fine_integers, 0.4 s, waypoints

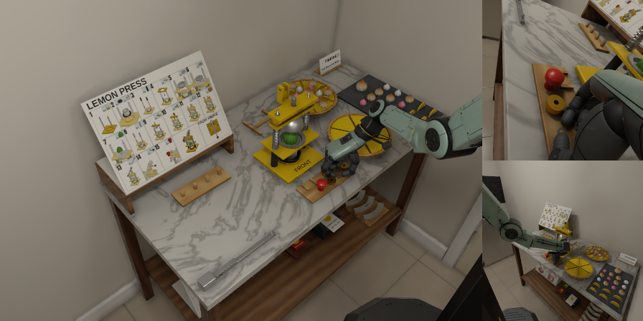R 307 -411 6, -1 15 -99, 100 9 0, 5, tips 22 39 129, 24 74 131, 8 52 89, -14 48 79. Base. Camera 604 616 1116, 2 -70 -71, -100 -2 -1
30666,-41076,648,-20391,-22302,-1593,518,2220,3874,12873,2370,7358,13112,821,5246,8899,-1359,4846,7932,0,0,0

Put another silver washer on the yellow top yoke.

30671,-41080,641,-20401,-22302,-1491,0,2220,4273,12873,2483,6657,13115,817,5274,8841,-1358,4804,7927,14,0,2
